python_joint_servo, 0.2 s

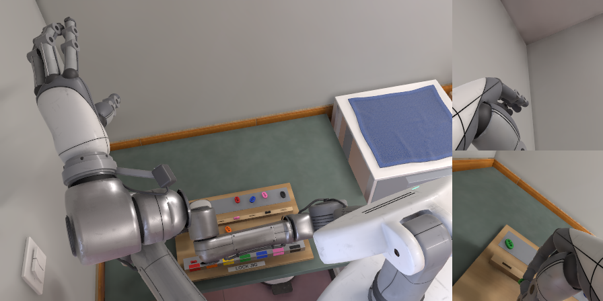R joints 37 9 -55 86 -2 -100 92, 631 -25 54, 1 0 -100, 84 -54 0, 0, tips 18 43 122, 19 58 124, 7 47 72, -11 44 64. L joints 83 10 15 137 17 -102 37, 504 149 852, 76 -62 -17, -35 -19 -92, 104, tips 9 10 133, 25 -112 135, 6 -113 135, -11 -113 131. Torso joints 811. Base. Camera -7 313 1235, 52 -39 -76, -66 -75 -8
right.servo_j([0.646, 0.157, -0.964, 1.509, -0.038, -1.745, 1.602])
right.gripper.move(0.000)
right.move_thumb(0.018, 0.043, 0.122)
right.move_index(0.019, 0.058, 0.124)
right.move_middle(0.007, 0.047, 0.072)
right.move_ring(-0.011, 0.044, 0.064)
left.servo_j([1.455, 0.171, 0.254, 2.398, 0.302, -1.773, 0.650])
left.gripper.move(0.104)
left.move_thumb(0.009, 0.010, 0.133)
left.move_index(0.025, -0.112, 0.135)
left.move_middle(0.006, -0.113, 0.135)
left.move_ring(-0.011, -0.113, 0.131)
torso.move(0.811)
base.move(0.000, 0.000, 0.000)

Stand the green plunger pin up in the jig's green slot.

right.servo_j([0.548, 0.195, -0.985, 1.680, -0.092, -1.845, 1.613])
right.move_thumb(0.018, 0.048, 0.120)
right.move_index(0.020, 0.055, 0.122)
right.move_middle(0.007, 0.048, 0.070)
right.move_ring(-0.011, 0.045, 0.063)
left.servo_j([1.455, 0.171, 0.253, 2.397, 0.302, -1.773, 0.650])
